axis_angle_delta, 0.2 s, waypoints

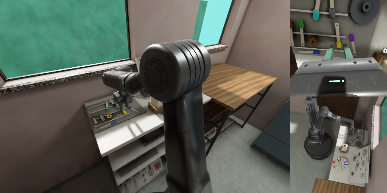R 217 521 55, 2 17 -98, 100 -10 0, 31. Base. Head 42 34. Camera -104 62 496, 62 56 -55, 67 -74 0

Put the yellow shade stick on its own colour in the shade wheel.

position: -0.1 0.0 -0.8
base: 0.0 0.0 0.0
